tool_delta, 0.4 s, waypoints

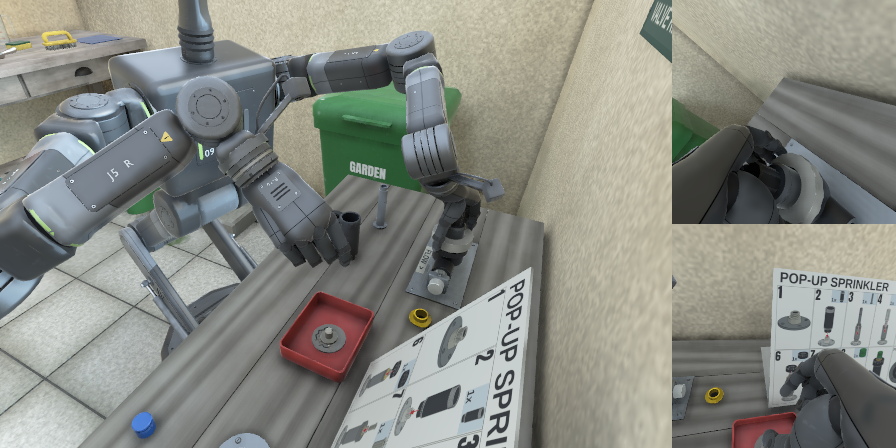R 0 321 392, 35 90 24, 57 0 -82, 24, tips 15 20 124, 16 74 125, 7 44 74, -10 40 66, -22 39 59. L 232 429 569, 0 100 0, -76 0 -65, 78, tips 15 0 125, 21 -93 126, 4 -93 126, -13 -94 122, -27 -91 108. Base. Camera 511, 1 58 81, 100 -2 0

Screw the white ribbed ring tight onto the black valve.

R500499500500500500499t500500500i500499500m500500500r500500500l500500500 L499501499500500505490t500496500i500506500m500507500r500505500l499507501
